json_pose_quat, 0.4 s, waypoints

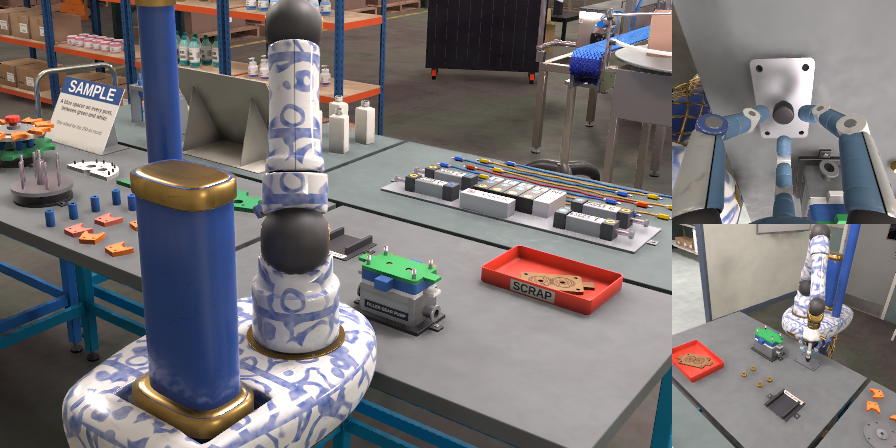R 320 232 61, 0 -1 -100, 87 -49 0, 38, tips 0 -27 147, 23 13 147, -23 13 146. Base. Camera -877 -813 784, 73 57 -36, 62 -79 1
{"arm": {"position": [0.320, 0.232, 0.061], "rotation": [0.002, 0.864, 0.503, -0.002], "gripper": 0.038, "thumb": [0.000, -0.027, 0.147], "index": [0.023, 0.013, 0.147], "middle": [-0.023, 0.013, 0.146]}, "base": [0.000, 0.000, 0.000]}

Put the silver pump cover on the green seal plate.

{"arm": {"position": [0.318, 0.233, 0.039], "rotation": [-0.003, 0.864, 0.503, 0.002], "middle": [-0.024, 0.013, 0.147]}}
